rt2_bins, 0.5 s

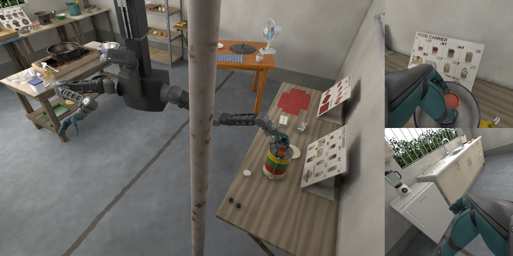R 504 -286 297, 81 17 -55, 13 -98 -12, 96, tips 15 -12 123, 21 106 124, 4 106 125, -13 107 122. L 234 985 216, 56 26 -79, 42 -91 0, 23, tips 14 -20 125, 15 -72 125, 6 -45 63, -10 -42 56. Base. Camera 1276 701 1219, -72 -19 -66, -25 97 -1

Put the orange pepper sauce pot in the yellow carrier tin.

0 128 128 128 128 128 128 0 128 128 128 128 128 128 128 128 128 128 128 128 125 127 123 128 128 128 236 128 128 128 128 128 128 128 128 128 128 128 128 128 128 128
